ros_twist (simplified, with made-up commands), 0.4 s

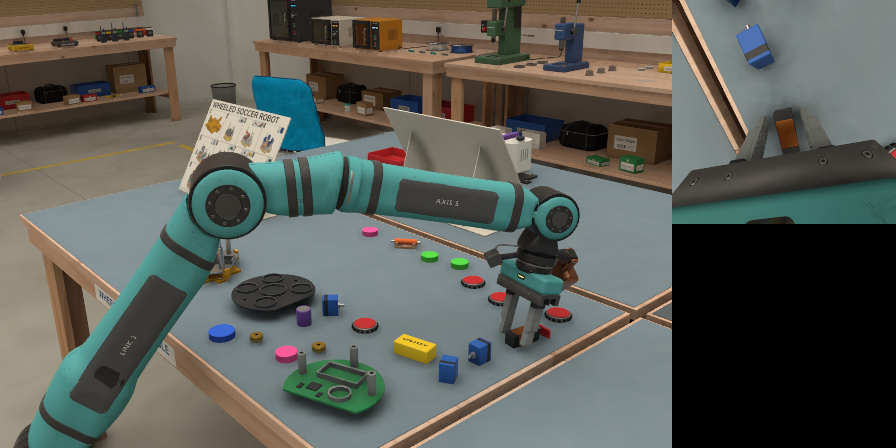R 810 -391 23, -26 3 -96, 10 99 0, 46. Base. Camera -100 -1189 670, 52 78 -34, 82 -57 -4

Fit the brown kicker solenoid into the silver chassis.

twist: {linear: {x: 0.001, y: 0.000, z: -0.001}, angular: {x: 0.00, y: 0.00, z: 0.00}}
gripper: {position: 0.000}
cmd_vel: {linear: {x: 0.000, y: 0.000}, angular: {z: 0.000}}
